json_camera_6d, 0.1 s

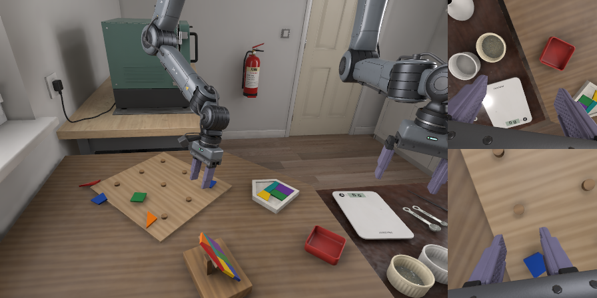R -76 99 825, -24 92 32, -68 -39 62, 48. L 397 65 565, -10 88 46, -91 -27 31, 94. Base. Camera 555, 4 -88 -48
{"right": {"position": [-0.076, 0.099, 0.825], "rotation": [-0.691, 0.067, -0.719, -0.681, -0.391, 0.619], "gripper": 0.048}, "left": {"position": [0.397, 0.065, 0.565], "rotation": [-0.395, 0.385, -0.834, -0.913, -0.267, 0.309], "gripper": 0.094}, "base": [0.000, 0.000, 0.000]}

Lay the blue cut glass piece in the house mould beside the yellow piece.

{"right": {"position": [-0.141, 0.102, 0.815], "rotation": [-0.712, 0.109, -0.694, -0.669, -0.407, 0.622], "gripper": 0.048}, "left": {"position": [0.398, 0.065, 0.565], "rotation": [-0.395, 0.385, -0.834, -0.913, -0.266, 0.309], "gripper": 0.094}, "base": [0.000, 0.000, 0.000]}
